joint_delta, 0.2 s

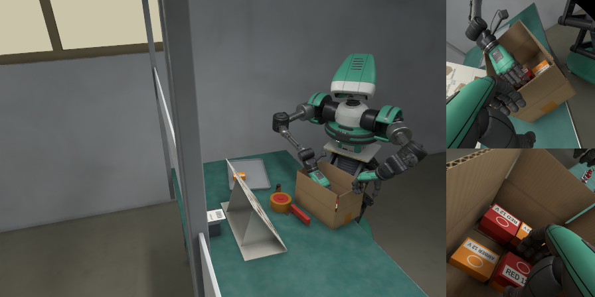R joints 95 18 -96 81 101 -47 -17, 518 102 77, -5 2 -100, 26 96 0, 56, tips 15 11 124, 21 83 125, 4 82 125, -13 83 121, -27 84 110. L joints 90 40 -51 47 101 -114 -90, 567 322 218, 1 0 -100, 25 97 0, 40, tips 15 -19 124, 21 -74 126, 4 -74 125, -12 -75 121, -27 -77 110. Torso joints 220. Base. Camera 1767 699 1021, -62 -64 -45, -70 71 -5

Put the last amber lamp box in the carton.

R537509525515518460516501t500500500i500500500m500500500r500500500l500500500 L499501500501500500500501t500500500i500500500m500499500l500500500
